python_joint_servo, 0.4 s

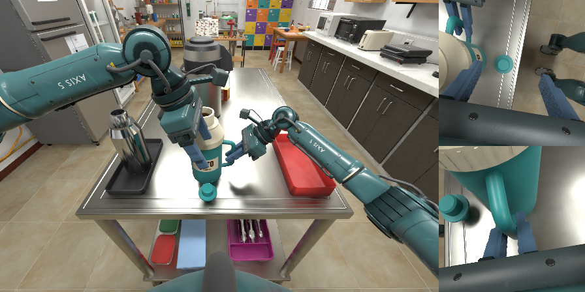R joints 54 25 -48 78 -92 75 -52, 540 -34 977, 2 71 -70, 100 -2 0, 14. L joints 93 33 -75 108 -80 86 -15, 412 34 1125, 4 -33 -94, -100 4 -6, 80. Torso joints 445. Base. Head 0 40. Camera 114 0 1383, 76 0 -65, 0 -100 0
right.servo_j([0.945, 0.429, -0.841, 1.364, -1.608, 1.313, -0.915])
right.gripper.move(0.014)
left.servo_j([1.623, 0.571, -1.305, 1.893, -1.397, 1.495, -0.269])
left.gripper.move(0.080)
torso.move(0.445)
base.move(0.000, 0.000, 0.000)
head.move(0.000, 0.701)

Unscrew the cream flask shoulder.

right.servo_j([0.945, 0.429, -0.841, 1.364, -1.609, 1.312, -0.911])
right.gripper.move(0.007)
left.servo_j([1.786, 0.369, -1.360, 1.504, -1.250, 1.777, -1.026])
head.move(-0.001, 0.699)
